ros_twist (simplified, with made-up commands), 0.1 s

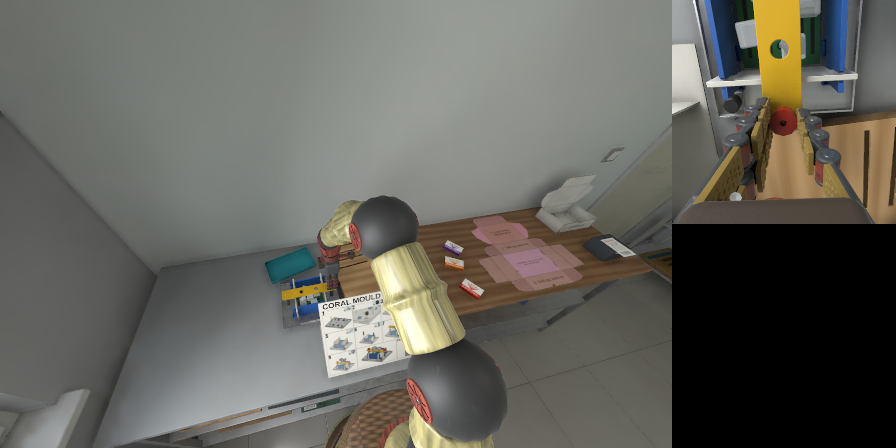R 594 148 976, 0 -1 -100, 99 11 0, 25. Base. Camera 61 185 1834, 71 -8 -70, -10 -99 0

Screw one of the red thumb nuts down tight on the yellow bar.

twist: {linear: {x: 0.003, y: -0.001, z: 0.000}, angular: {x: -0.05, y: 0.01, z: -2.18}}
gripper: {position: 0.016}
cmd_vel: {linear: {x: 0.000, y: 0.000}, angular: {z: 0.00}}
